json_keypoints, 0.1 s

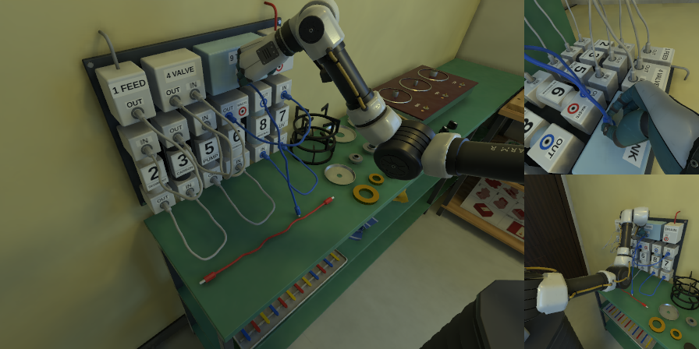R 632 -486 1178, 51 -57 -64, 63 75 -18, 2, tips 16 36 123, 17 60 125, 7 45 62, -10 43 56, -22 42 51. Base. Camera 436 169 1481, 17 -72 -67, -97 -24 1
{"arm": {"points": [571.4, -416.9, 1255.1, 625.3, -493.9, 1179.7, 639.1, -477.5, 1175.9], "thumb": [16.4, 35.7, 123.4], "index": [17.0, 59.9, 125.0], "middle": [6.9, 44.9, 62.5], "ring": [-10.0, 43.2, 56.1], "little": [-21.7, 42.2, 51.1]}, "base": [0.0, 0.0, 0.000]}

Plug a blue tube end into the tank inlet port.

{"arm": {"points": [573.2, -418.3, 1254.8, 627.8, -494.8, 1179.6, 640.4, -479.7, 1176.1], "thumb": [16.2, 61.7, 111.5], "index": [20.6, 33.0, 112.5], "middle": [6.8, 45.1, 63.2], "ring": [-10.2, 43.0, 55.8], "little": [-22.0, 42.1, 51.4]}}
